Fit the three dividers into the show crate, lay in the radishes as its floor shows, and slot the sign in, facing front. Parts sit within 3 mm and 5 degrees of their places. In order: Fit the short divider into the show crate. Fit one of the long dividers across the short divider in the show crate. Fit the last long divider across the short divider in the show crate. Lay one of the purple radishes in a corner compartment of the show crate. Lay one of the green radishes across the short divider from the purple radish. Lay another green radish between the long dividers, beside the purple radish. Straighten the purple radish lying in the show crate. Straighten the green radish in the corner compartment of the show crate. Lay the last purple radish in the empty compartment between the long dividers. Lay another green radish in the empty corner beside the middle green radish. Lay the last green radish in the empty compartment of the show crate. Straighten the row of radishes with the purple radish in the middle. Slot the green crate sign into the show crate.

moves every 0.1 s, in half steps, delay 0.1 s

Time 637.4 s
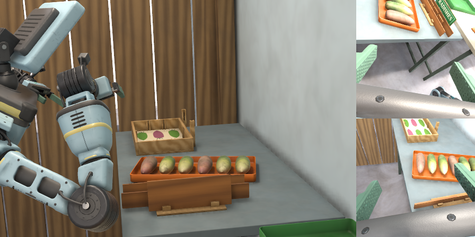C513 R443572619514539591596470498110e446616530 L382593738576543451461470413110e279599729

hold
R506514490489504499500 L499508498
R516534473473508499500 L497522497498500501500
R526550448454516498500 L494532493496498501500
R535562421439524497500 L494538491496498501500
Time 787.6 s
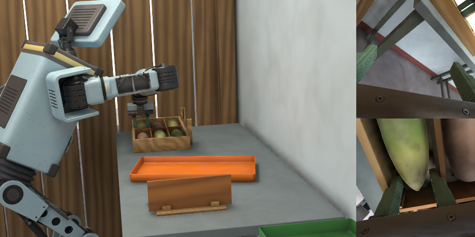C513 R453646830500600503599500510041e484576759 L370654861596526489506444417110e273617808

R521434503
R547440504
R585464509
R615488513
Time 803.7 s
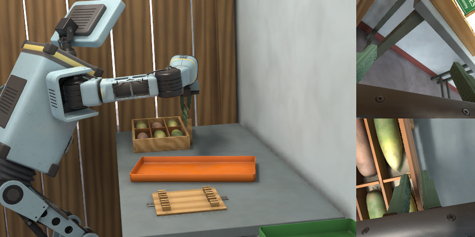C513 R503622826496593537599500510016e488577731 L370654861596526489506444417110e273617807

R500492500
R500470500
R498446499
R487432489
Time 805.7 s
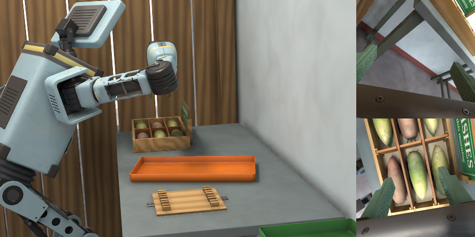C513 R477602804496593537600500510066e483569708 L370654861596526489506444417110e273617807

hold
hold
hold
hold
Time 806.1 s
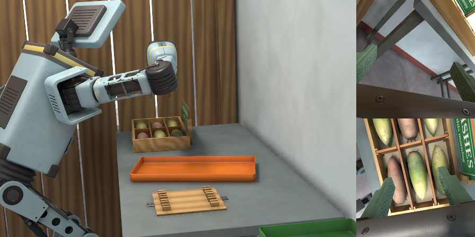C513 R477602804496593537600500510066e483569708 L370654861596526489506444417110e273617807

done
